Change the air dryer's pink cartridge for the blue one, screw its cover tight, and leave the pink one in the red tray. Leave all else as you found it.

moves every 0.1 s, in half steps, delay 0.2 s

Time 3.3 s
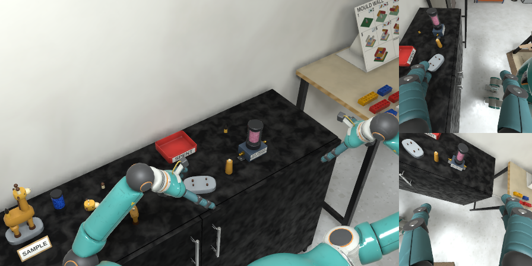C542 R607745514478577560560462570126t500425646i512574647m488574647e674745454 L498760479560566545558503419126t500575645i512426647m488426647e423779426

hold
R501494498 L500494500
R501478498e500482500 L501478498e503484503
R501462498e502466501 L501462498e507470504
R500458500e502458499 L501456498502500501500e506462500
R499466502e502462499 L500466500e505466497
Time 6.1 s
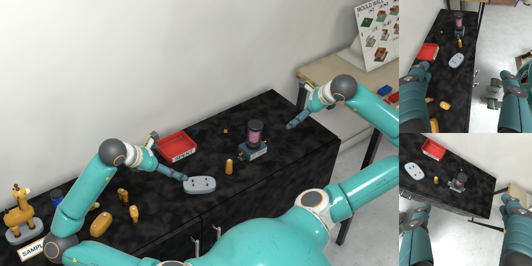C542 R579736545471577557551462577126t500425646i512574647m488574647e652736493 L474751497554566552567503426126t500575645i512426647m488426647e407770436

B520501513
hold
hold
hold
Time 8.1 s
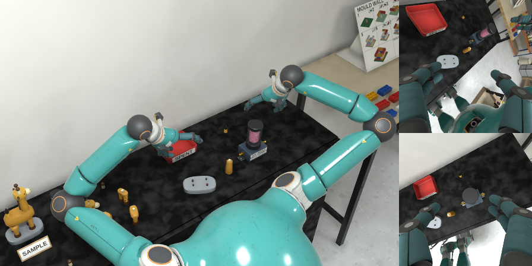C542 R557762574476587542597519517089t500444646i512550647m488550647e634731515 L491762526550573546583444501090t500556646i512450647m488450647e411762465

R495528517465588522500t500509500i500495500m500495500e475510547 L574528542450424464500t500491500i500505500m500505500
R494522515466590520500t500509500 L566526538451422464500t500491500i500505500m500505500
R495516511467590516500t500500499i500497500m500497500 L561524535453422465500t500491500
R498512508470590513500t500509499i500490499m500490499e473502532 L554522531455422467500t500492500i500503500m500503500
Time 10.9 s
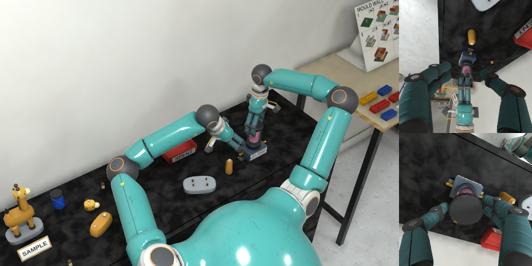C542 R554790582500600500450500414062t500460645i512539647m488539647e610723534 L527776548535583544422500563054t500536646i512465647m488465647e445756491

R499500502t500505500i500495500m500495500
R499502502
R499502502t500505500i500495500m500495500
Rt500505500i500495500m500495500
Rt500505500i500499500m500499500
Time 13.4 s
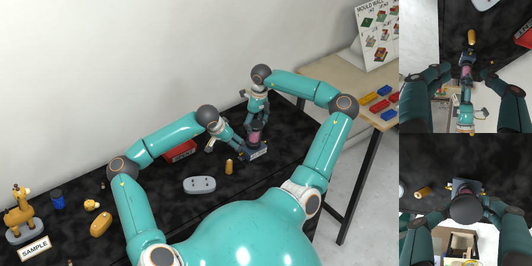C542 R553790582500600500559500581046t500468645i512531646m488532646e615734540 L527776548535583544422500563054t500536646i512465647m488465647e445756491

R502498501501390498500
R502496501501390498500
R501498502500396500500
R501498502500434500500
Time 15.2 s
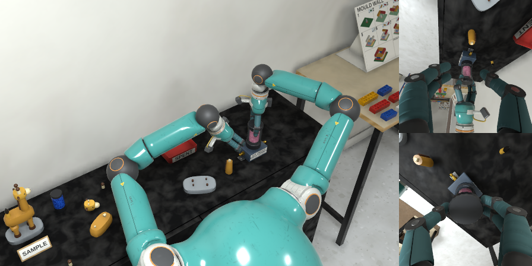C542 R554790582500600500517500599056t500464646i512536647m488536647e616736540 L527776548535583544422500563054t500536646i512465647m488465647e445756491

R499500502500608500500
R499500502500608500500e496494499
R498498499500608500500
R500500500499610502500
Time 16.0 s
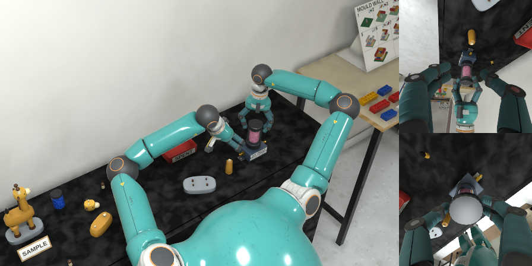C542 R554790582500600500597500477056t500463646i512536647m488536647e614732539 L527776548535583544422500563054t500536646i512465647m488465647e445756491

R502500501500608500500
R502500501499610502500
R500500500499610502500
R500500500500608500500
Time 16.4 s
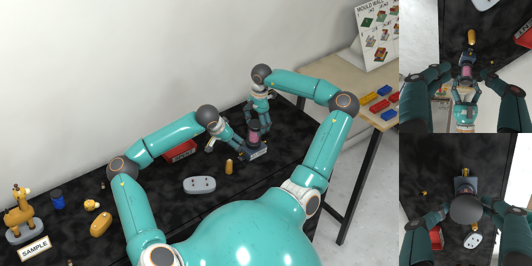C542 R554790583500600500551500414056t500463646i512536647m488536647e613730538 L527776548535583544422499563054t500536646i512465647m488465647e445756491

R502500501500608500500
R502500499500608500500
R501500498500610500500
R500500500499610502500e487480488
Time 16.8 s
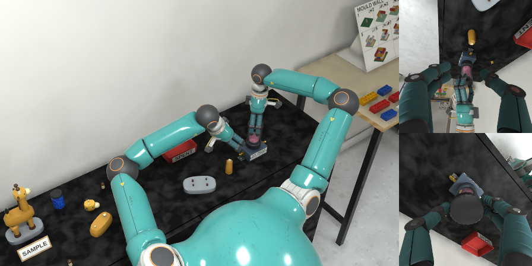C542 R554790583500600500472500404056t500463646i512536647m488536647e612726536 L527776548535583544422500563054t500536646i512465647m488465647e445756491

R500500500499602502500e493490494
R502500501500564500500
hold
hold
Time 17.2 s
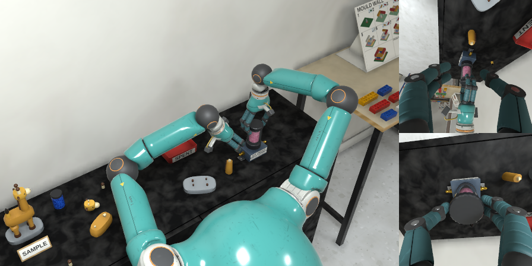C542 R554790583500600500412500453056t500463646i512536647m488536647e609722533 L527776548535583544422500563054t500536646i512465647m488465647e445756491

hold
Rt500505500i500495500m500495500
R500500500500498500500
R500500500500496500500t500505500i500495500m500495500
R500500500500490500500t500501500i500499500m500499500
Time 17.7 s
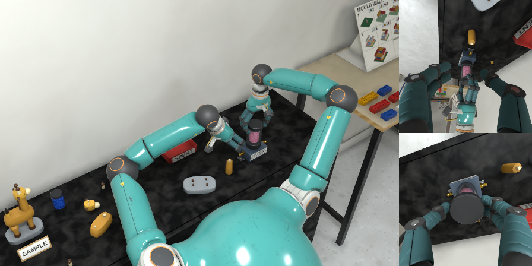C542 R554790583500600500408500462054t500464646i512536647m488536647e609721533 L527776548535583544422500563054t500536646i512465647m488465647e445756491

R500500500500456500500t500511497i500492498m500492498
R500500500500418500500t500521494i500484496m500484496
R500500500500400500500t500527491i500479495m500479495
R500498500500396500500i500479495
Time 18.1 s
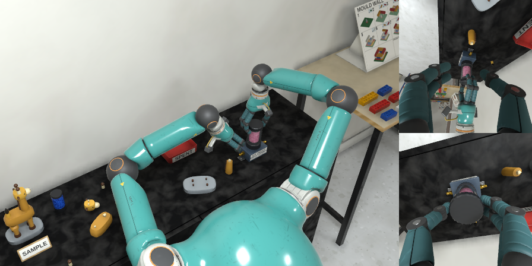C542 R554790583500600500414500448050t500467646i512534647m488534647e609722534 L527776548535583544422500563054t500536646i512465647m488465647e445756491

R500498500501396498500t500526491i500478495m500479495
R500498500501396498500
R500498500500396500500
R500498500500396500500
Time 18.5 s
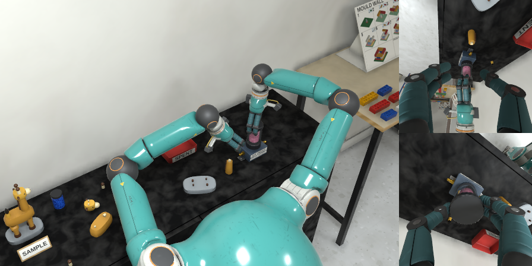C542 R554790583500600500473500404047t500468645i512533646m488533646e612727536 L527776548535583544422500563054t500536646i512465647m488465647e445756491

R501498498501398498500
R500498500501398498500
R500498500500396500500
R502498499500396500500
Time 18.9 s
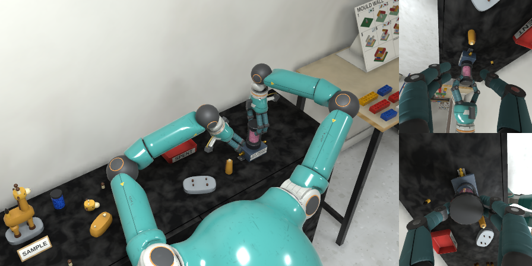C542 R553790583500600500548500412047t500468645i512532647m488532646e613730538 L527776548535583544422500563054t500536646i512465647m488465647e445756491

R502498499502396501500
R500498500500396500500
R502498501500396500500
R502498501500396500500
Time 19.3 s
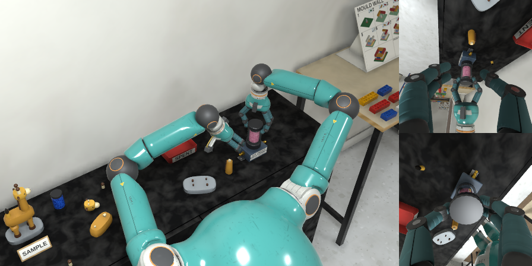C542 R553790582500600500596500471047t500468645i512532647m488532646e614733539 L527776548535583544422500563054t500536646i512465647m488465647e445756491

R502498501502398501500
R502498501502398501500
R502498501500396500500
R502498501501396498500e501510504
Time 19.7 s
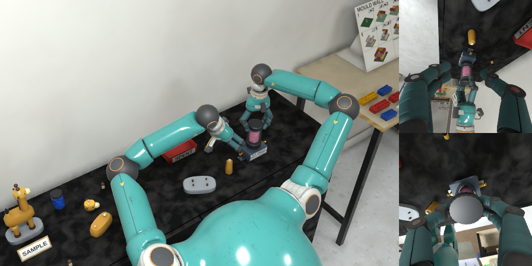C542 R554790582500600500589500546047t500468645i512532647m488532646e615734540 L527776548535583544422500563054t500536646i512465647m488465647e445756491

R502498501500396500500
R502498501500396500500
R502498501500396500500
R500498500502398501500
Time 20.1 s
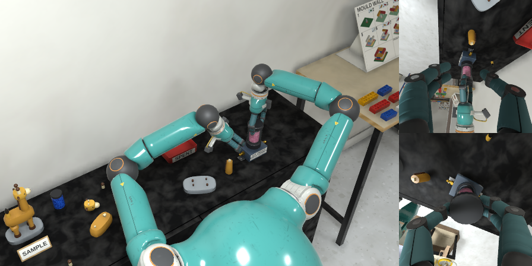C542 R554790582500600500532500595047t500468645i512532647m488532646e616736540 L527776548535583544422500563054t500536646i512465647m488465647e445756491

R499498502500398500500
R499498502500402500500
R500498500500438500500
R500498500500478500500
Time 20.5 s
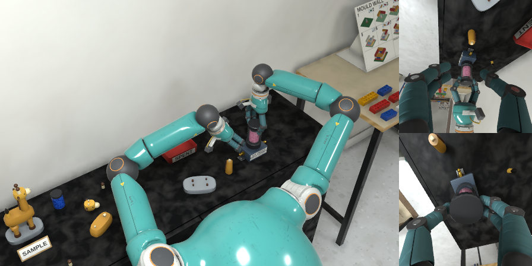C542 R554790582500600500457500590047t500468645i512532647m488532646e616737540 L527776548535583544422499563054t500536646i512465647m488465647e445756491

hold
hold
Rt500520494i500484496m500484496
R500498500502502501500t500507499i500494499m500495499
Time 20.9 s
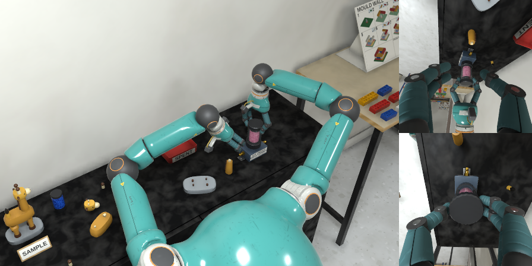C542 R554789582500600500434500575047t500468645i512532647m488532646e616737541 L527776548535583544422500563054t500536646i512465647m488465647e445756491

R500498500502504501500t500499500i500501500m500501500
R500498500500510500500t500498500i500502500m500502500
R500500500500544500500t500497500i500503500m500503500
R498500499500582500500
R498500499500600500500m500501500
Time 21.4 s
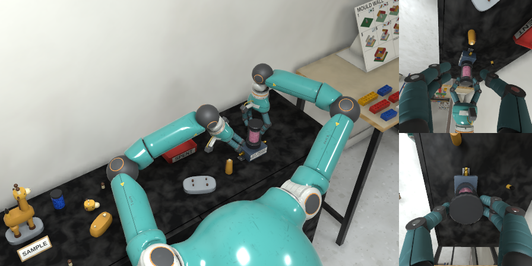C542 R554789582500600500437500578051t500466645i512534647m488534647e616737540 L527776548535583544422500563054t500536646i512465647m488465647e445756491

R498500499499604502500t500499500
R500500500499604502500
R500500500500604500500t500499500e499500502
R500500500500604500500
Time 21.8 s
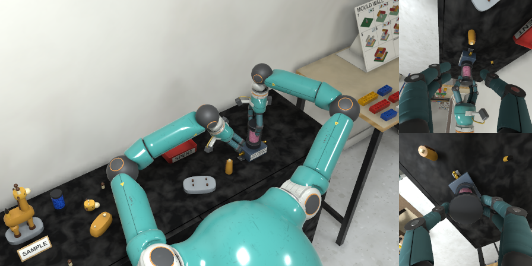C542 R554789582500600500500500600055t500464645i512536647m488536647e616736540 L527776548535583544422500563054t500536646i512465647m488465647e445756491

R500502500499604502500
R498500501499604502500
R498500501500602500500
R499500502500602500500
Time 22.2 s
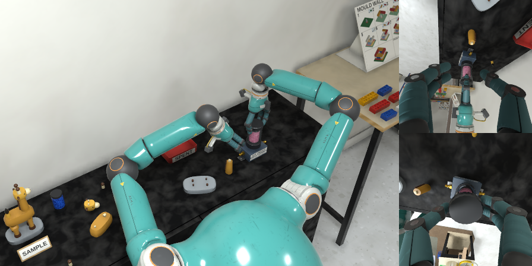C542 R554789582500600500570500572055t500463645i512536647m488536647e616736540 L527776548535583544422500563054t500536646i512465647m488465647e445756491

R500500500500604500500
R500500500499604502500
R500500500499604502500
R501500502500604500500
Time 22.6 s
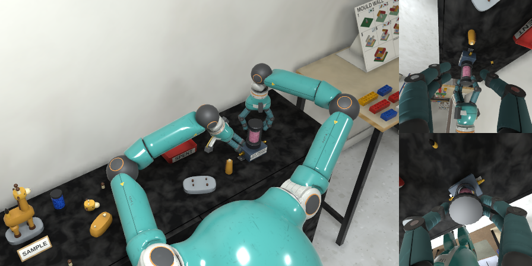C542 R554789582500600500600500503056t500463645i512536647m488536647e615734539 L527776548535583544422500563054t500536646i512465647m488465647e445756491

R501500502500602500500
R500500500500602500500
R500500500500604500500
R502500501500604500500e497494497
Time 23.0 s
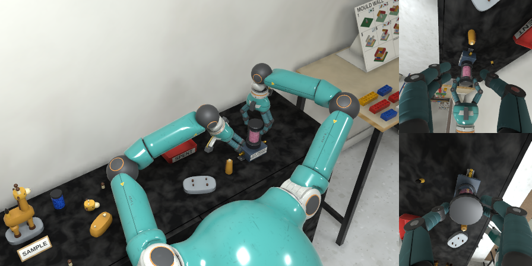C542 R554789583500600500574500432056t500463645i512536647m488536647e614732539 L527776548535583544422500563054t500536646i512465647m488465647e445756491

R502500501499602502500
R502500501499602502500
R500498500500604500500
R501500498500604500500
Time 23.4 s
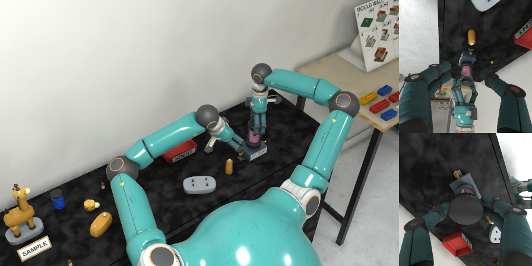C542 R554789583500600500506500400056t500463645i512536647m488536647e614730538 L527776548535583544422500563054t500536646i512465647m488465647e445756491

R500500500500604500500
R502500501500602500500
R500500500499596502500
R501500498499560502500
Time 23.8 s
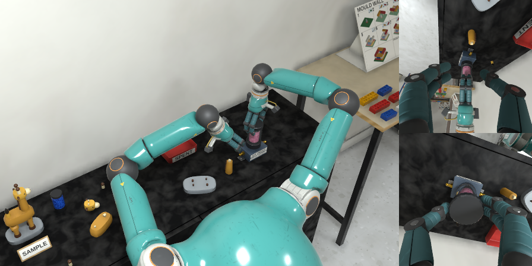C542 R554789583500600500434500425056t500463645i512536647m488536647e611725535 L527776548535583544422500563054t500536646i512465647m488465647e445756491

R501500498500522500500
R500500500
hold
Rt500504500i500496500m500496500
